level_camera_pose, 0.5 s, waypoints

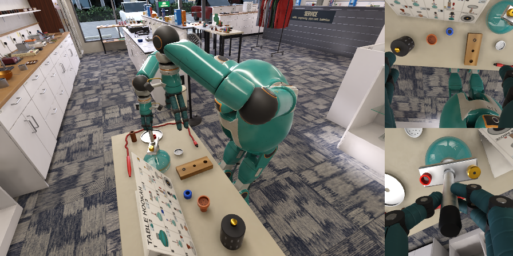R -241 533 773, -1 100 0, -8 0 -100, 10, tips 0 -16 144, 12 10 145, -12 13 147. L -73 326 544, 1 100 0, -40 0 92, 126, tips 0 75 145, 12 -74 147, -12 -74 147. Base. Camera 818, -2 58 81, 100 4 0
R440633443499600500492500400010t500500500i500500500m500500500 L482582386501600500460500592126t500500500i500500500m500500500 B500500500

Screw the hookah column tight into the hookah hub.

R440633443499600500406499467000t500517493i500487495m500483493 L482581386500600500460500592126
